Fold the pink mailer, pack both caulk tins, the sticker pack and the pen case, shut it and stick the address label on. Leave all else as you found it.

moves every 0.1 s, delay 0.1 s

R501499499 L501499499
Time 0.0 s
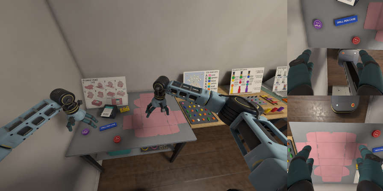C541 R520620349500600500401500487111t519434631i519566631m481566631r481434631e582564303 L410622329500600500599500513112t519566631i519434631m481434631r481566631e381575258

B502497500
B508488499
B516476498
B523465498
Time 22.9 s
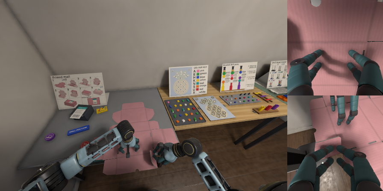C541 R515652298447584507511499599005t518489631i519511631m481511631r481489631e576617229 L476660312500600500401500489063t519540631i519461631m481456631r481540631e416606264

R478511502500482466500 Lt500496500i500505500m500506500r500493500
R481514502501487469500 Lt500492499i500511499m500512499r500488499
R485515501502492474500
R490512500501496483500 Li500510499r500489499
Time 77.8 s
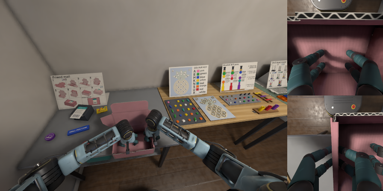C541 R510654324499600500401499489002t518491628i519510627m481510627r481491628e571608279 L474659320499599514401501488051t518534631i519467631m481466631r481534631e413603267

R501512500t500519489i500470481m500470481r500530479
R501512500
hold
Li500503500
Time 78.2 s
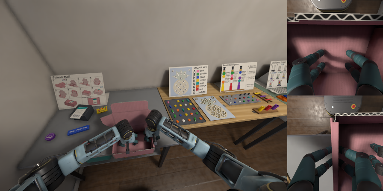C541 R510654324499600501401499488002t518491627i519510627m481510627r481491628e571608279 L474659321499599514401501488051t518534631i519466631m481466631r481534631e413603268

hold
hold
R501510500t500510495i500484492m500484492r500517491
R501508500t500499500i500499500m500499500r500499500
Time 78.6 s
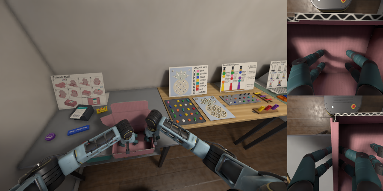C541 R510654324499600501401499488002t518491627i519510627m481510627r481491628e571608279 L474659321498599514401500488051t518534631i519466631m481466631r481534631e413603268

R501504500t500498500i500502500m500502500r500498500
R501498500t500496500i500504500m500504500r500496500 Lt501503502
R500479500t500488502i500512502m500512502r500487502
R498458499500501500500t500476503i500526503m500526503r500476503e502490513 Li500503501
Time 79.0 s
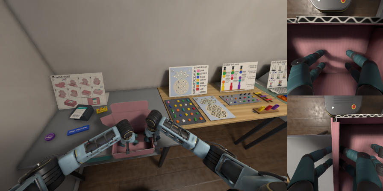C541 R510652323499600500401499489013t518485628i519515628m481515628r481486628e571608279 L474659320498599514401500488051t519534631i519466631m481466631r481534631e413603267

R498446499499502501500e507480522
R501446499498506502500t500486502i500515502m500515502r500485502e513473527
R511460501493515505500r500492500e525471521
R521476502488524509500t500498500r500496500e536473510 Li500504501
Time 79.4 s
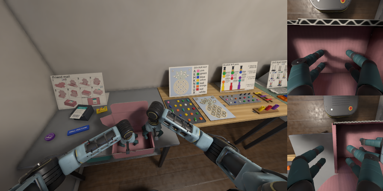C541 R511635323497600498400497496055t518464631i519536631m481537631r481465631e576601286 L474659320498599514401499488051t519533631i519466631m481466631r481534631e414603267

R527487503485530513500t500499500e541478498
R530492504484533514500 L497514497
R530493505484534514500
R529494506484534514500
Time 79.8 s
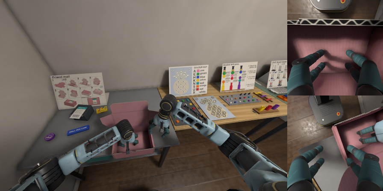C541 R519632323481597487405485528057t518463631i519537631m481537631r481463631e586595285 L474659320498599514401499488051t519534632i519467631m481466631r481534631e413603267

R527494509485534514500 Li500503501
R525495511485534514500
R523495515485533514500 Lt501503500
R520496519485533514500
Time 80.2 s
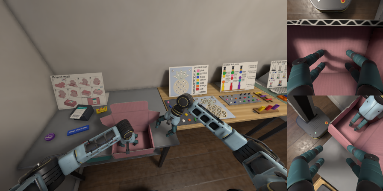C541 R529629327455588483432479570057t518463631i519537631m481537631r481463631e597595275 L474659320498599514401500488051t519534631i519467631m481466631r481534631e413603267

R517496524485533514500
R515496528485534514500
R513497532485534514500e495509494 Lt501502501
R511498535485533513500
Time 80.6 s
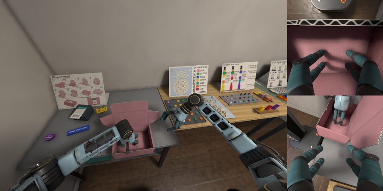C541 R535627336435576490468486594057t518463631i519537631m481537631r481463631e598596271 L474659320499599514401500488051t519534631i519467631m481466631r481534631e413603267

R507498541486532514500 Li500502502
R503498546488531513500 Lt501501501
R497499551492525511500
R490500552496518509500
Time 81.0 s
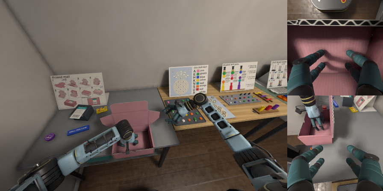C541 R537626351423563505505499600057t518463631i519537631m481537631r481463631e593599274 L474659320499599514401501488051t519534631i519467631m481466631r481534631e413603267

R476501538499510507500
R465501520501503506500 Li500502501
R460502499502498506500
R464501485502494507500
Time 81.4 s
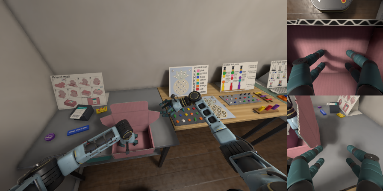C541 R530627361419557510512501599057t518463631i519537631m481537631r481463631e586599280 L474659320499599514401501488051t519534631i519467631m481466631r481534631e413603267

R476502472501490508500 Lt501501502
R487501462501487508500
R491502457500486509500
R488502457500487510500t501499500
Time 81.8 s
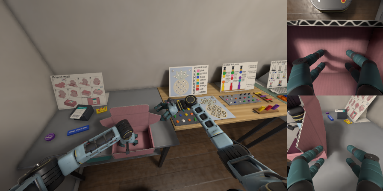C541 R522627349413549499499500600056t518464631i519537631m481537631r481463631e585604275 L474659320498599514401500488051t519534632i519467631m481466631r481534631e413603267

R477502465499489510500 Lt501501501
R467502474499492510500
R458502486499496509500t500496500
R455502495499498507500t500495500 Li500502500
